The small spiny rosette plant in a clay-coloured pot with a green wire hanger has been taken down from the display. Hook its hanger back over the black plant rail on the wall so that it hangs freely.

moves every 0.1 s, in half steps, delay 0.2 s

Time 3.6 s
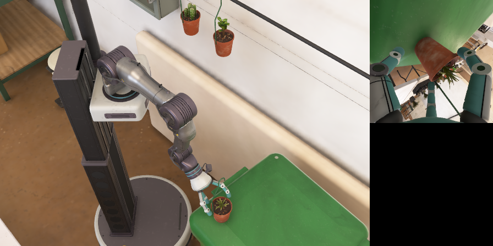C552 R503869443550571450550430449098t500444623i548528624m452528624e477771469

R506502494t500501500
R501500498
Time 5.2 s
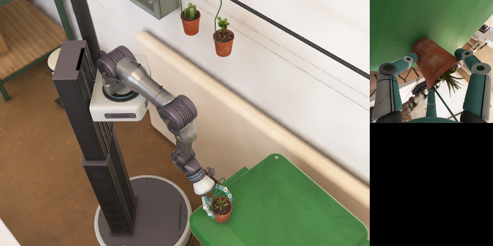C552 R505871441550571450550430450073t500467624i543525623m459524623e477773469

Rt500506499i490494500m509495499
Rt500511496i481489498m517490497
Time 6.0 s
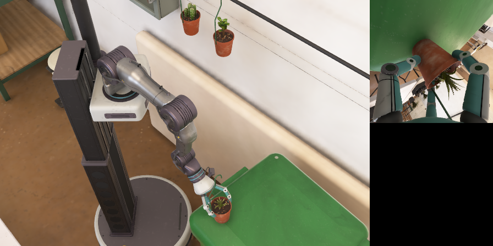C552 R505871441550571450550430450064t500472622i539523623m463522623e477773469

R499480502i480490497m520490496
R501462503i480490497m519491497
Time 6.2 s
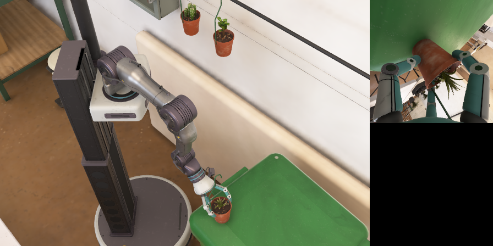C552 R505871441550571450550430450064t500472622i539523623m463521623e477773469

R502446504t500507498i479491497m520491497
R509428508500496500500i479491497m520491497
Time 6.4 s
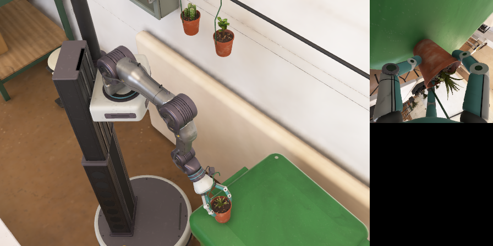C552 R505869441550571450550430450063t500474622i539523623m463521623e477771469

R520416517500494500500i479491497m520491497
R534408525502490501500i479492497m521492497
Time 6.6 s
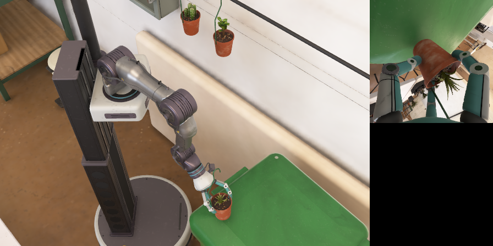C552 R506863441550571451550430450063t500474622i539523623m463522623e478766469

R545406534503486502500i479492497m521492497
R552406541502484504500i479492497m521492497
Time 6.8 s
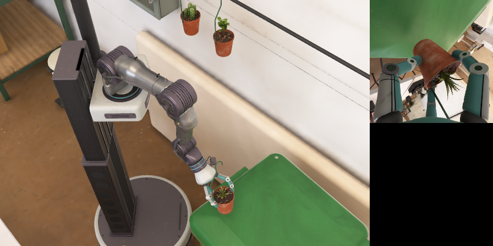C552 R508854443551571452552430451063t500474622i539523623m463522623e478758471

R556406546501482503500i478493497m521493497
R558408547502482501500i478493496m521493496
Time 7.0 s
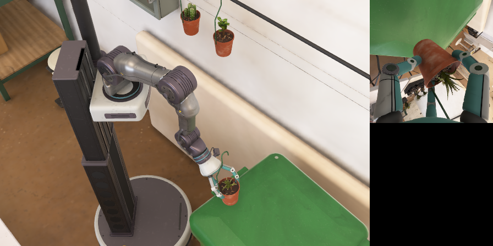C552 R513844447552573456555431453063t500474622i539523623m463522623e478748475

R558410550503482502500i478493496m521493496
R558410550502482504500i478493496m521493496
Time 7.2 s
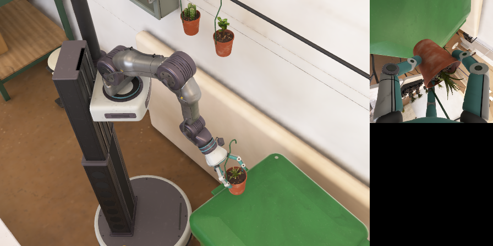C552 R519835451555573459559432456063t500474622i539523623m463522623e478739480

R558408550502482504500t500506498i479494497m521494497
R560408548503484502500i479495497m521494497
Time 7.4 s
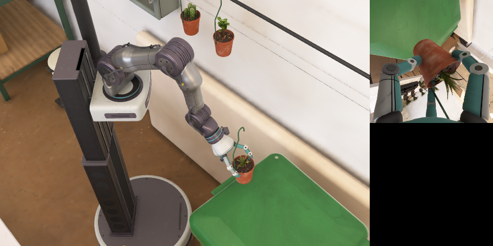C552 R525826456556575464562433459063t500474622i539523623m463522623e477731486

R560408548503484502500i479495497m521494497
R558408547501484503500i478495497m521494496
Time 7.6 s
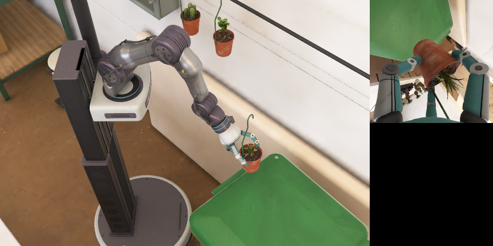C552 R531817461557576468566435463063t500474622i539523623m463522623e475725492

R557408549501484503500i478495496m521494496
R556408546502486504500t500505498i478495496m521494496
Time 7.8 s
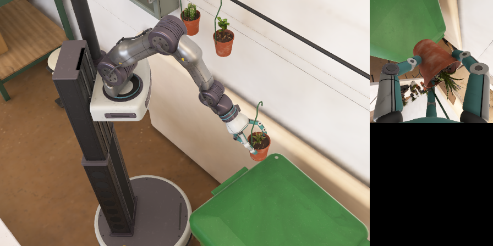C552 R537808466558577471569436466063t500474622i539523623m463522623e473720497

R557408545502486504500i478495497m521495497
R556410539501488503500i478495497m521495497
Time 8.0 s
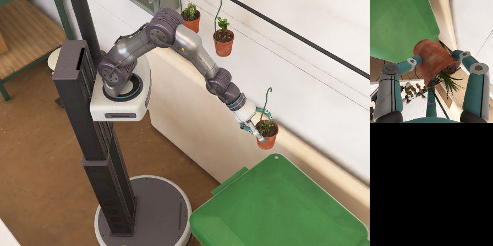C552 R543798471558578475571437469063t500474622i539523623m463522623e471716501

R553416535502488501500t500505499i478495497m521495497
R547428527502492501500i478496497m521495497
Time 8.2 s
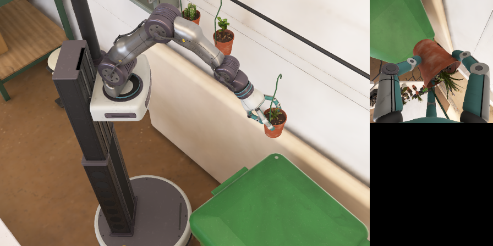C552 R549789475558579478574438472063t500474622i539523623m463522623e470715504

R542440519500494500500i478496497m521495497
R535454508500496500500i478496497m521495497
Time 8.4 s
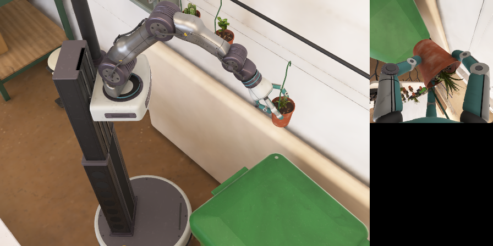C552 R555781478558579481575439475063t500473622i539523623m463522623e470715506

R528468501t500504499i477496497m521496497
R515482498i477496497m521496497
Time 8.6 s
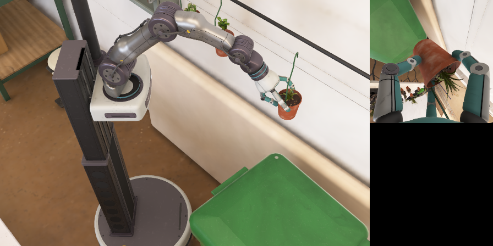C552 R559775480558580482576439476063t500473622i539523623m463522623e472716506

R506492499i477496497m521496497
Ri477496497m521496497
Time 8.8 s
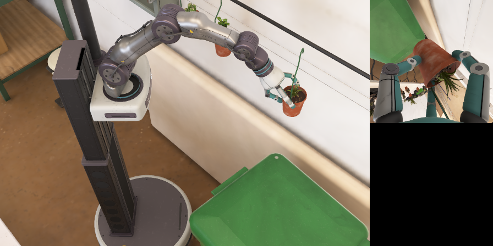C552 R562773480558580483576440476063t500473622i539523623m463522623e474717506

Ri478496497m522496497
Ri478496497m522496497
Ri478496497m522496497
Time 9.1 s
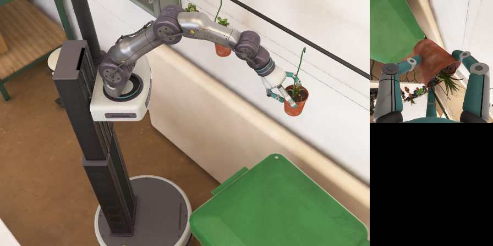C552 R562772480558580483576440476063t500473622i539523623m463522623e475718506

R497498498i478496497m522497496
R495498497i478496497m522497496
Ri478496497m522497496
Ri477496497m522497497
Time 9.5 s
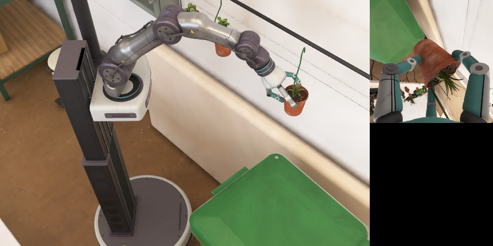C552 R562773480558580483576440476063t500473622i539523623m463522623e475718506

Ri477496497m522497497
Ri477496497m522497497
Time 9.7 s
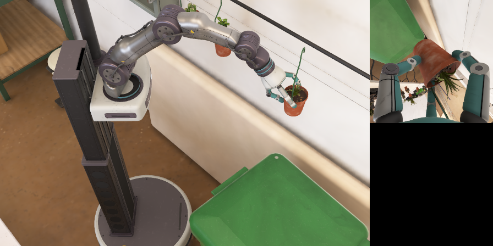C552 R562773480558580482576440476063t500473622i539523623m463522623e475718506

R498496499i478496497m522497497
R504496505500498500500i478496497m522497497
R512494512500496500500i477496497m522497497
R517494518i477496497m522497497
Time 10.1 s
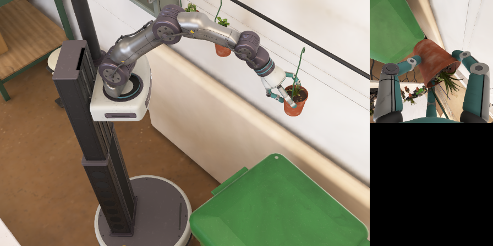C552 R562772480558580482576440476063t500473622i539523623m463522623e475718506

R520496521501494498500i477496497m522497497
R521496523499494497500i478496497m522497497
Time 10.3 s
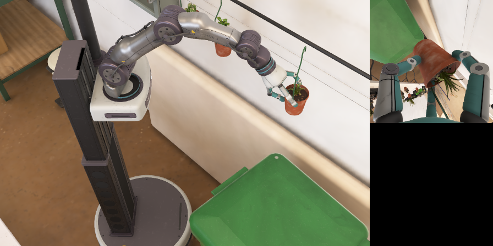C552 R564772481558580483576440477063t500473622i539523623m463522623e476719506

R523496524498494499500i478496497m522497497
R525496525500494500500i477496497m522497497
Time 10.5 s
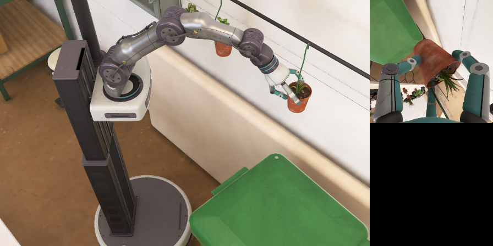C552 R566772483558580484577440478063t500473622i539523623m463522623e477720507

R525498525500494500500i478496497m522497497
R519506519i478496497m522497497
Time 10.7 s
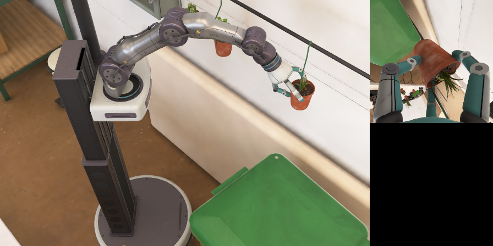C552 R569772486559580485577439480063t500473622i539523623m463522623e479722508

R512514515501496498500i478496497m522497497
R506520509i477496497m522497497
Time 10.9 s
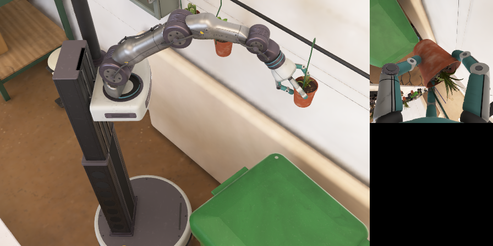C552 R571772488559580487578440482063t500473622i539523623m463522623e481725508

R501522503i477496497m522497497
R498520499i477496497m522497497
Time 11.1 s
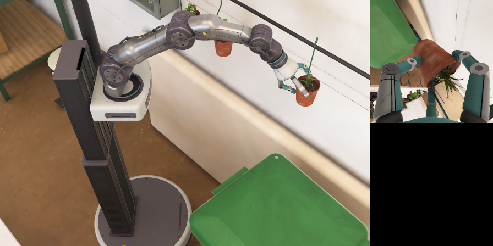C552 R573773490559580487578439483063t500473622i539523623m463522623e483726509

R497518498i478496497m522497497
R497514498i478496497m522497497
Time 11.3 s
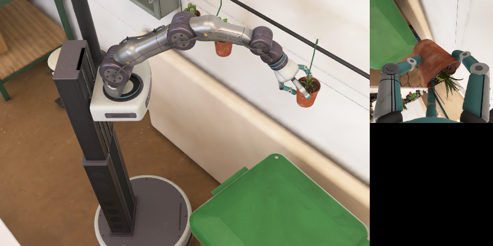C552 R574776491559579488578439483063t500473622i539523623m463522623e483727509

R497510498i477496497m522497497
R497504498i477496497m522497497
